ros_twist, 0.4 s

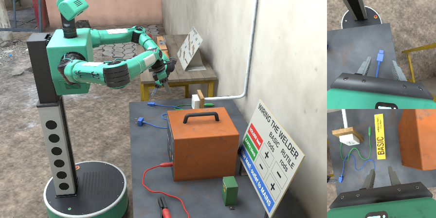R 559 -240 302, 35 2 -94, 2 -100 -1, 39. L 518 131 105, -41 15 -90, 35 94 0, 58. Base. Camera 349 -1844 1089, 10 87 -49, 99 -12 -1

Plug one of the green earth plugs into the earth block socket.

right_twist: {linear: {x: 0.191, y: 0.044, z: -0.135}, angular: {x: 0.03, y: -0.05, z: 0.09}}
right_gripper: {position: 0.039}
left_twist: {linear: {x: -0.004, y: -0.005, z: -0.004}, angular: {x: 0.00, y: 0.00, z: -0.02}}
left_gripper: {position: 0.058}
cmd_vel: {linear: {x: 0.000, y: 0.000}, angular: {z: 0.000}}
